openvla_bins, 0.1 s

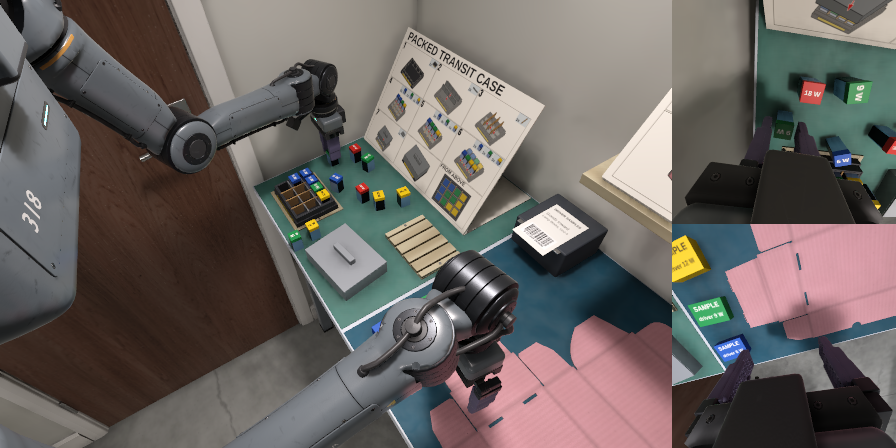R 172 206 598, 13 65 75, 37 67 -64, 94. L -12 -192 1094, 13 65 75, 43 65 -63, 34. Base. Camera 739, -13 -65 -75

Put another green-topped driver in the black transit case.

128 128 128 128 128 128 255 128 128 128 128 128 128 46 128 128 128
